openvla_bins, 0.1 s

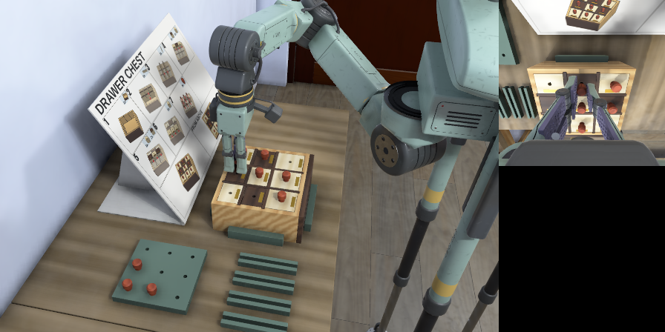R -25 -10 950, 0 76 65, 21 -63 74, 14. Base. Camera 720, 0 -76 -65

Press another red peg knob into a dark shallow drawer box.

128 128 128 128 128 128 16 128 128 128
